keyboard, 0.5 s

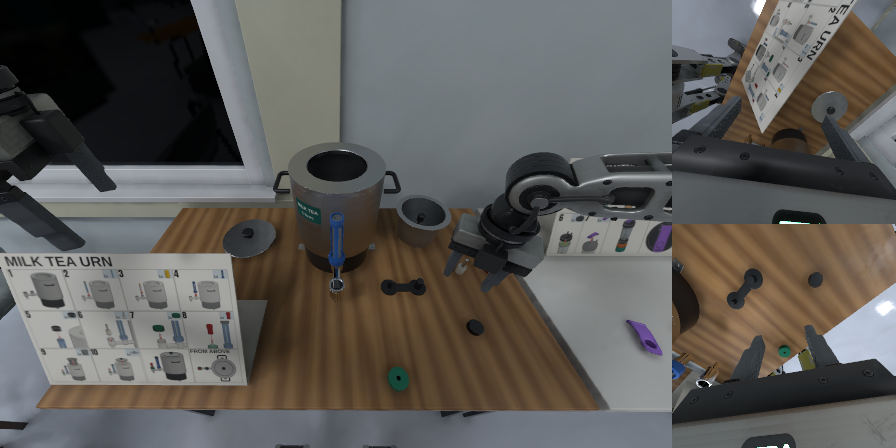R 247 368 228, 0 100 -1, 86 0 -51, 55. L -329 195 225, 1 100 0, -34 0 94, 110. Base. Head 0 45. Camera 585, 0 71 71, 100 0 0

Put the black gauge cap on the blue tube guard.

R> d76 f113 s14 q27
